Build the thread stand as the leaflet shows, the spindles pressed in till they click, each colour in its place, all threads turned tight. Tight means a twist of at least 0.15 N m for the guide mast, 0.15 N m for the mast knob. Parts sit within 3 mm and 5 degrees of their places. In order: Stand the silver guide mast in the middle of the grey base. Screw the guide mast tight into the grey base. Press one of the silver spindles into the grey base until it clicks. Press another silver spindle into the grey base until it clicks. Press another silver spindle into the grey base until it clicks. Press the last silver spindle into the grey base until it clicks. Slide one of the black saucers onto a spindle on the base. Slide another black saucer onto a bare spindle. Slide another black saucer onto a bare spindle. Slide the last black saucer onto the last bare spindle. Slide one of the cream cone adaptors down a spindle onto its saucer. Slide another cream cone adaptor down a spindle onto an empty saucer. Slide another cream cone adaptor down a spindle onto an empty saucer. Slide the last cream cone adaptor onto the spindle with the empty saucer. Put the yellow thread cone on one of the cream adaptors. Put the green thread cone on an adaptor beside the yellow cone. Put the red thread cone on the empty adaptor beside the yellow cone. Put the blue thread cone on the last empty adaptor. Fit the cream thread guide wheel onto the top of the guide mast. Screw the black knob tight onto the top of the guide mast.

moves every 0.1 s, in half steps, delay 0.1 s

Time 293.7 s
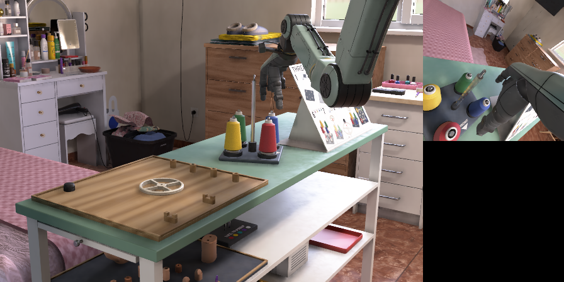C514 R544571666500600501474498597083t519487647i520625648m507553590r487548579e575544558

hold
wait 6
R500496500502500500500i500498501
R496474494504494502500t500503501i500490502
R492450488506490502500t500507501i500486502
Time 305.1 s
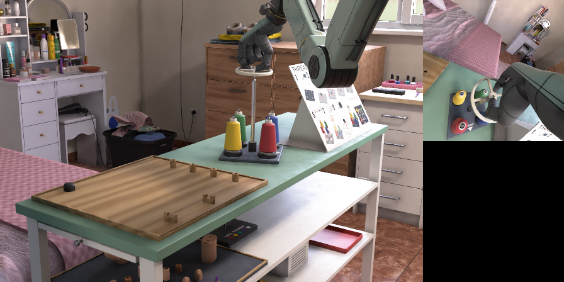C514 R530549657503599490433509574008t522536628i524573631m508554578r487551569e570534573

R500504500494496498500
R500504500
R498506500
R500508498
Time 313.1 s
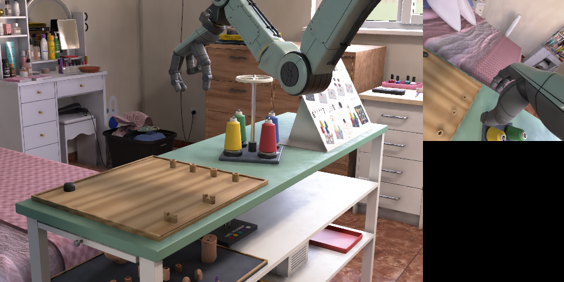C514 R479556625506599488418511556063t520511649i531594650m508592650r487549580e550537559

R417526441504492504500t500511500i500495500m500495500
R417526441502492504500t500511500i500495500m500497500
R417528441504490504500t500499500i500499500
R417528441504490504500t500502499i500495499m500496499r500500498
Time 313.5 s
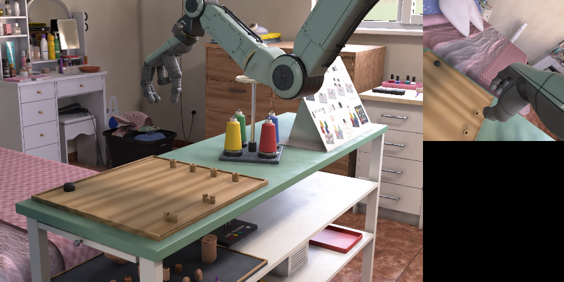C514 R460562612505600492414508550046t520522649i531587650m508586650r487549580e544538552

R417528439504490504500t499500500i500498500m500499500r500499500
R419526439504490504500t500505500r500500501
R419526437504492504500t500505500r500500501
R419528439504492504500t500502500
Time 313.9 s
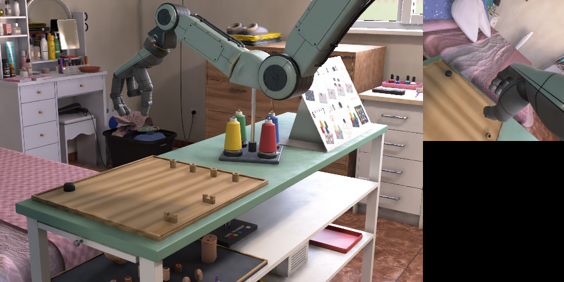C514 R442568598503600495410505544042t520524648i531585650m508585650r487548580e537536546

R419530439504490504500t500504499i500498499m500498499r500500498
R423530439504492506500t500502500i500501500m500501500r499500500
R427532439504492506500i500501500r500500501
R433534443504492504500r500500501
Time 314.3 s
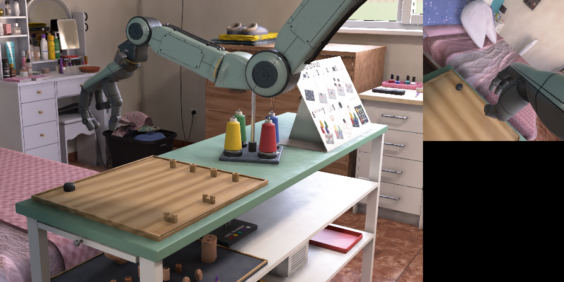C514 R424575584502600498407502537039t520527648i531585650m508585650r486548579e529534541

R441536449504494504500
R453536457504494504500
R466538464
R476534474500498502500
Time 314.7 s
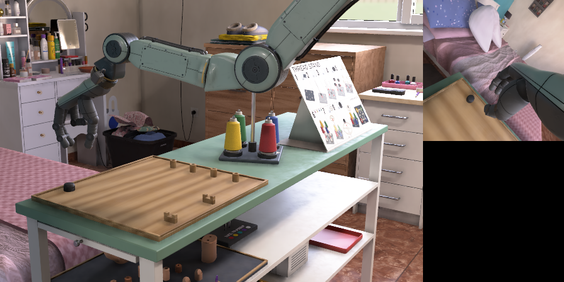C514 R413585573501600500406500533039t520527648i531586650m508586650r487548580e524531538

R488534484500498502500
R496526492
R500512498
hold
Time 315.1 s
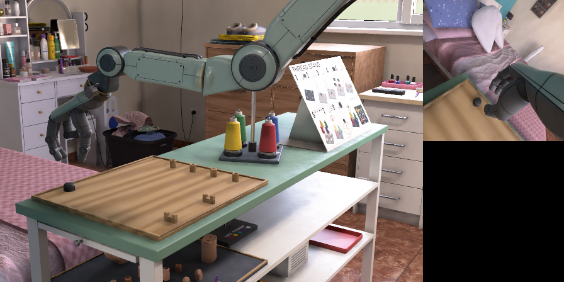C514 R412589571500600500405500533039t520527648i531586650m508586650r487548580e523530537

hold
hold
R496518494
R492536486
R492546484
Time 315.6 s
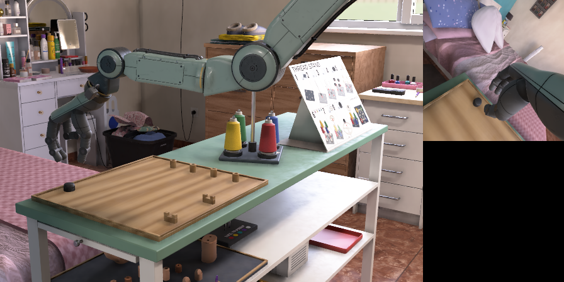C514 R411592570500600500405500533039t520527648i531586650m508586650r487548580e522530536

R494546488
R498542494
R500536498
R502528500
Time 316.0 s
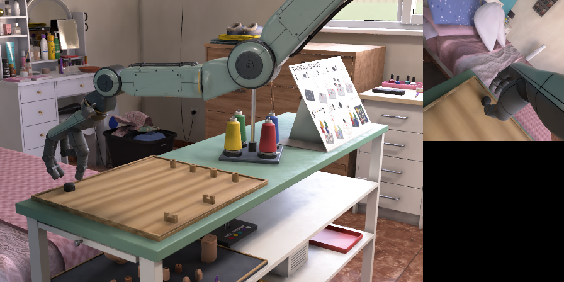C514 R410602568500600500405500533039t520527648i531586650m508586650r487548580e520528536

R502520500
R500512500
hold
hold
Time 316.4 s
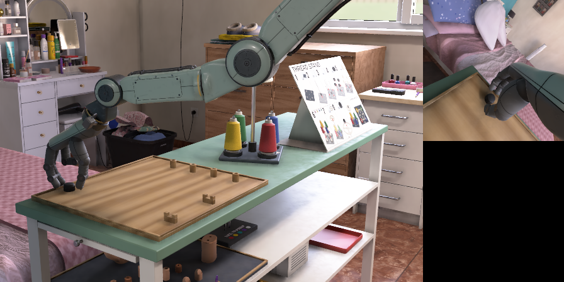C514 R410606568500600500405500533039t520527648i531585650m508585650r487548580e520528536

R500502500t500501500i500499500m500499500
R500504500t500504500i500495500m500496500
Rm500496500
R502504500t499504500i500495500m500496500
Rt499503500i500495500m500496500
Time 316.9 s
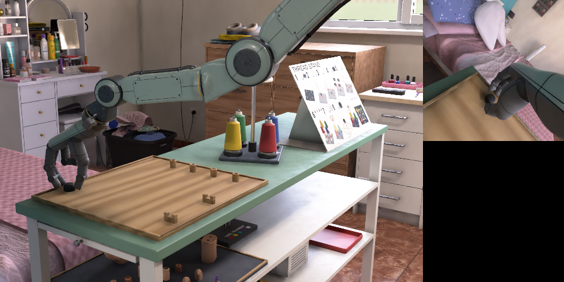C514 R410606568500600500405499533031t520531648i531580650m508581649r487548580e520528536

Rt500503500i500495500m500496500
Rt500503500i500495500
R500500500t500503500i500495500m500496500
Rt500504500i500495500m500496501
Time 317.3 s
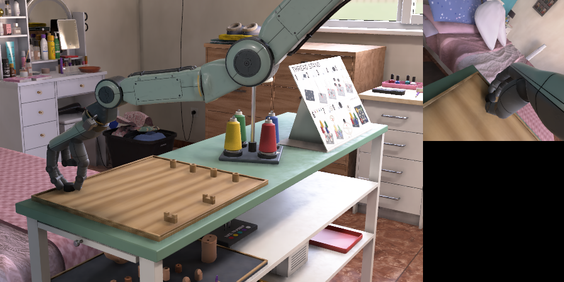C514 R410606568500600500405500533023t519534648i531575650m508577649r487548580e520528536

Rt500499500i500501500
Rm500496500
Rt500502499i500497499m500499499
Rt501507499i500494499m500499499r500500499
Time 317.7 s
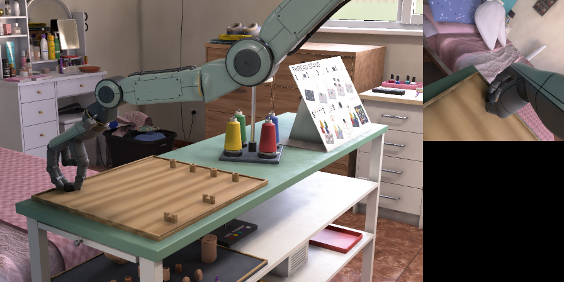C514 R410606568500600500405500533023t519533649i531576650m508573650r487548580e520528536

Rt501508499m500499499r500500496
Rt501509498m500498499
Rm500497499r500500496
Rr500500497
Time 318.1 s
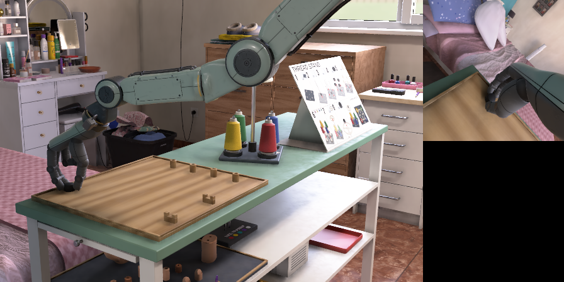C514 R410606568500600500405500533020t519535648i532574650m508574649r487548576e520528536

Ri498495498r500500497
Rr500501497
Rr500501497
Rt501508498r500501497
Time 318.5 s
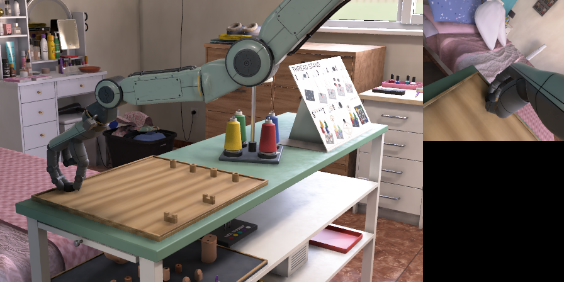C514 R410606568500600500405500533020t519535648i531574650m508573649r487549572e520528536

Ri500494499r500501497
Rt501509498r500501497
R500496500r500501498
R500480500r500502498
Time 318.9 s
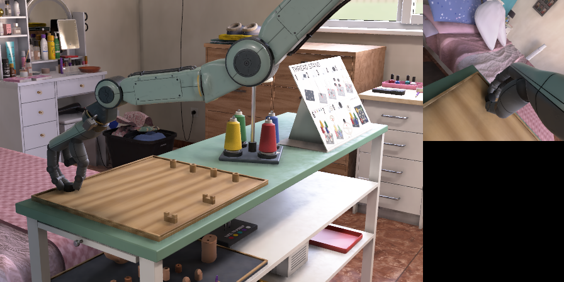C514 R410606568500600500405500533019t519535648i531573650m508573649r486550568e520528536

R502460502i498494498m500497499
R512448512t501510498
R524442526
R541440541
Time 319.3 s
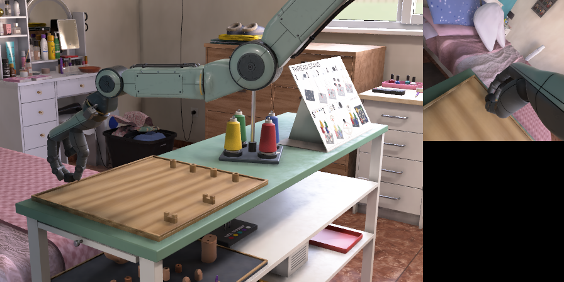C514 R412597570499600501405499533019t519535648i531573650m508573649r486552567e524531536

R555442555496500498500i499493498
R565448561
R571450563
R575454563498500498500
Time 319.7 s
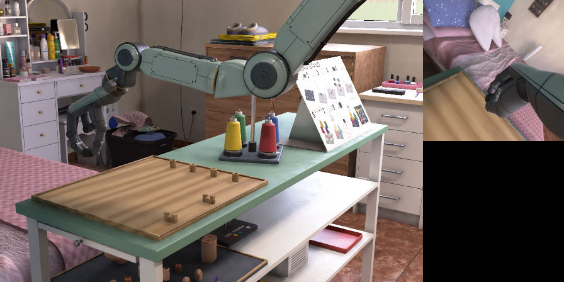C514 R425584582499600499405500533019t519535649i531573650m508573650r486552567e533536540

R577456563
R577458563498498496500
R579458563
R579456563498500498500
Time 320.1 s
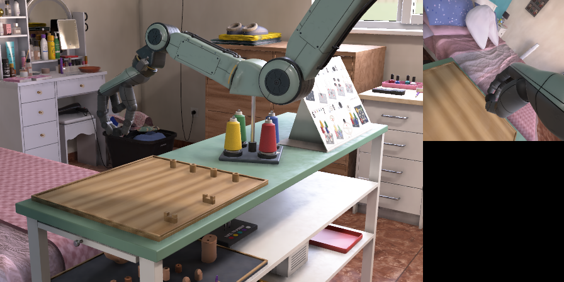C514 R442574596500600498405501532019t519535649i531573650m508573650r486552567e541539545

R579458561
R579460561498500498500
R581460561
R581458561
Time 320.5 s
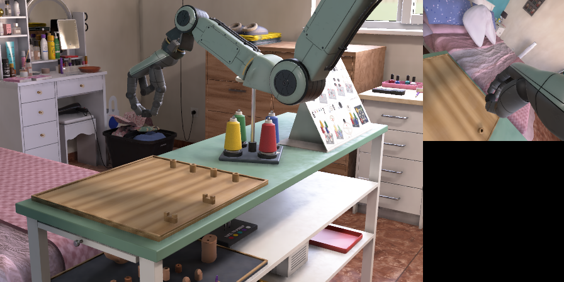C514 R459565609500600497405501532019t519535649i531573650m508573650r486552567e548540551

R581458561
R581458561
R581460559500500500500
R581458559
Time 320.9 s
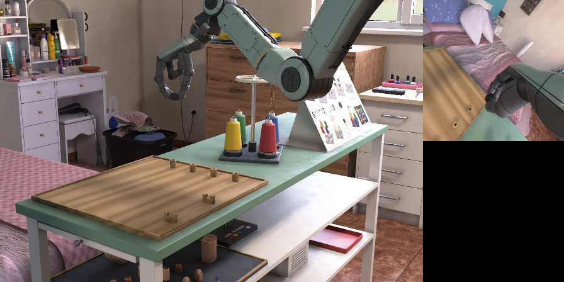C514 R477556622500600497405501532019t519535649i531573650m508573650r486552567e553539559

R583458559
R583460557502500498500
R583460557
R583460557502500500500
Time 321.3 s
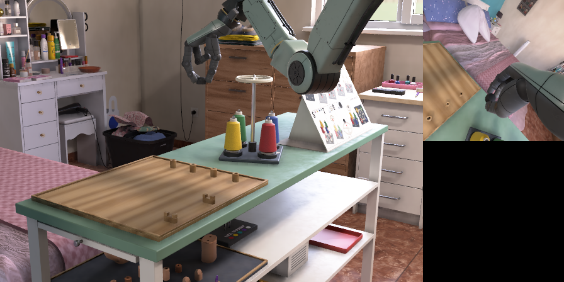C514 R495547635500600499405500532019t519535649i531573650m508573650r486552567e559535567

R585462555
R583466553
R579470551
R575478547502500500500
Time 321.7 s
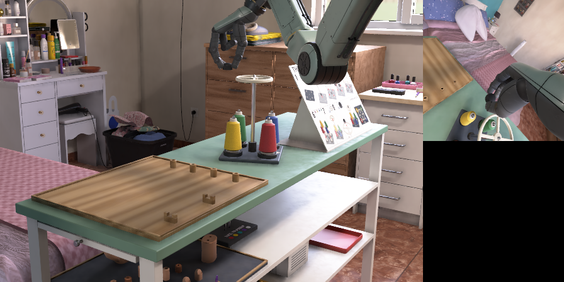C514 R514538647499600499405499532019t519535649i531573650m508573650r486552567e566531577

R569488543
R556504533500502498500
R542516525
R522528514
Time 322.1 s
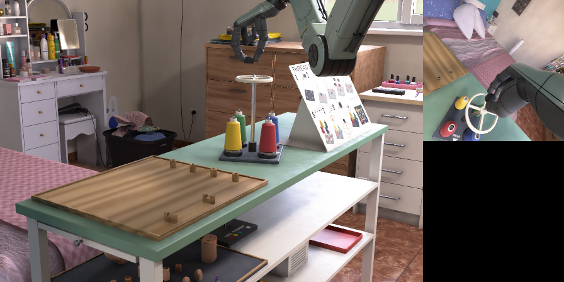C514 R528537656499600500405499532019t519535649i531573650m508573650r486552567e573528581

R506534504
R500522500502500498500
hold
hold
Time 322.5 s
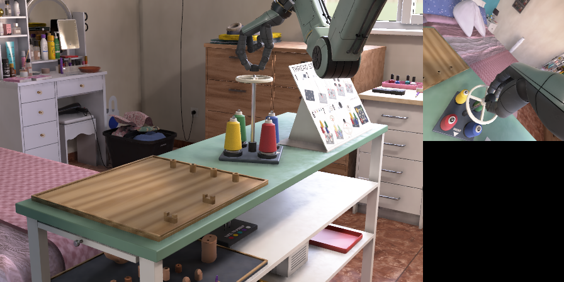C514 R530543657500600500405500532019t519535649i531573650m508573650r486552567e573530579

R500502498
R498504498
R498506498
R498506498498500502500
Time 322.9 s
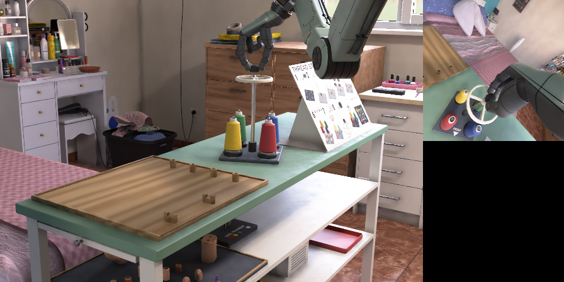C514 R530543657500600501405500532019t519535649i531573650m508573650r486552567e573530579

R500506498
R502506498
R500508500
R500506500
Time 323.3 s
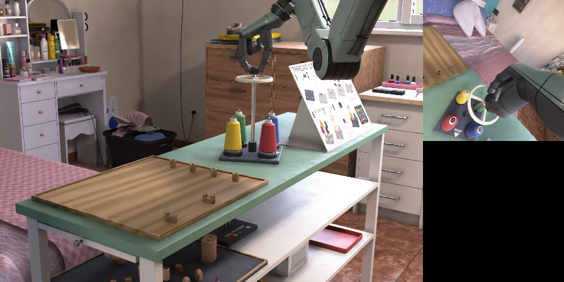C514 R530545656499600500405499533019t519535649i531573650m508573650r486552567e573531578

R500506500
R500506500
R500506500
hold
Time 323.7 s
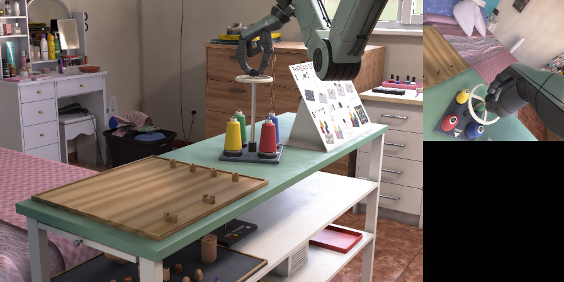C514 R530546656499600500405499533019t519535649i531573650m508573650r486552567e574531578

hold
R498500500500536500500
R498500500500574500500
R498500498502586500500
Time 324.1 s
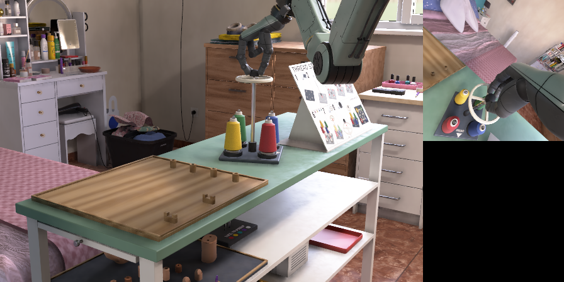C514 R530546656499600499423500564019t518535649i531573650m508573650r486552567e573535573

R498502498502584500500
R498502500500582500500
R500502500500584500500
R498500500502584498500t504511498i499493498
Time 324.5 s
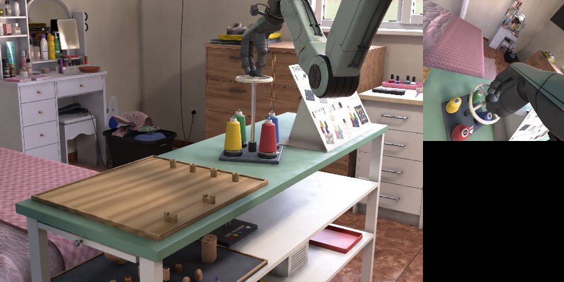C514 R530546656498600500469500595019t518535648i531573650m508574650r486552567e567540564

R498500500500584498500
R498502500500586498500
R498502500502574498500
R498500500502542498500
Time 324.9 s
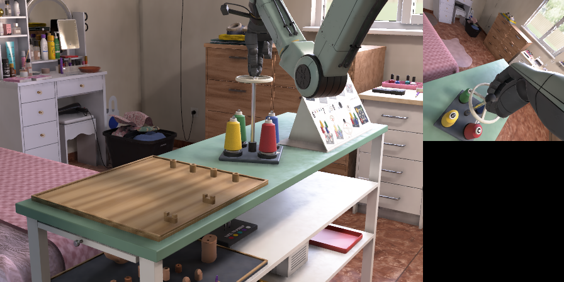C514 R530546656499600501533499594019t518535649i531573650m508574650r486552567e559538563

R498500500
hold
R498500500500500500500
hold
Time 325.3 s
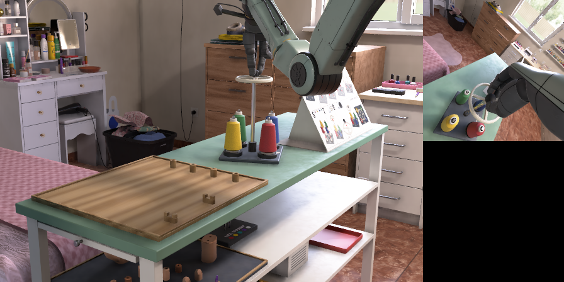C514 R530546656499600501535499594020t518535649i531573650m508574650r486552567e558538563

Rt503507498i499495498m500498499
R498502500t501502500i500499500m500499500
Rt500499500i500501500m500501500
R498502500
Rt500499500i500501500m500501500
Ri500501500m500501500
R508502504t501496500i500504500m500504500
R534500518498500500500t501493500i500509500m500509500r500498504
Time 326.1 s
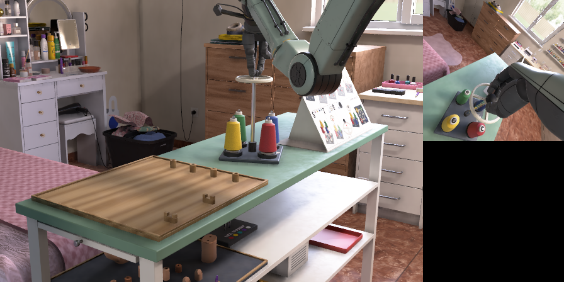C514 R530546656499600501535499594023t518533649i531575650m508576650r486552567e558538563

R542498525498498498500t501490500i500511500m500511500r500498506
R504498516500494500500t501494499m500507500r500499506
R464498508500490500500r500499507
R450498517500488500500t502501499r500499506
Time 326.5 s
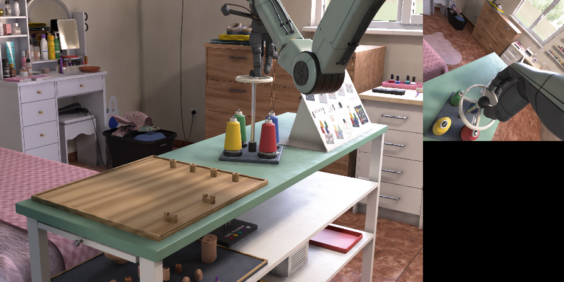C514 R533547660500600500532500595047t518520649i531586650m508587650r487550573e559536566

R450500513502486500500t503504500i499500500r500498505
R456502467500486500500t503505500r500499503
R473500434500488500500t500504501
R519498456502488500500t499503501
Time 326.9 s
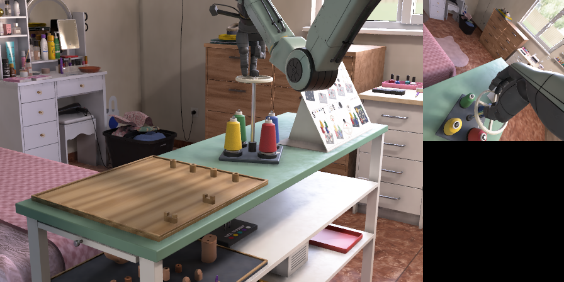C514 R523547657500600500522500598044t520523648i531586650m508587650r487548579e556538562

R556498485500488500500t499502500
R572502487498488500500
R564504493498488502500m499494499
R535502538498488500500i499496499m500498500
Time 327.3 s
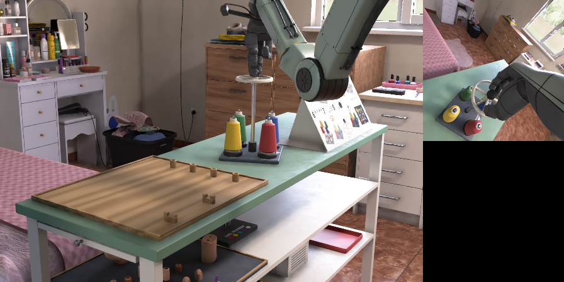C514 R534546652500600501512499599045t520525649i531591651m508587650r487548580e564542559

R499498568500488498500i500496499
R467500540500488500500i500499500m500501500
R450502505500488500500
R446500503502488500500i500501500
